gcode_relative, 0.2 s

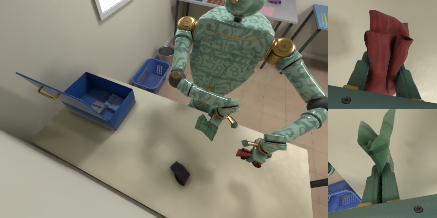R 384 67 195, -2 -20 -98, 99 -13 1, 3. L 475 314 174, 0 -1 -100, -100 7 0, 33. Base. Camera 880 -7 960, -51 -22 -83, -42 91 1

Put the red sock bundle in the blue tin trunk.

T1 G91 G1 X-0.1 Y-17.2 Z22.7 A0.4 B0.1 C-6.1 S0.2
T2 G91 G1 X-9.4 Y-6.7 Z11.7 A0.1 B-0.2 C6.1 S33.3
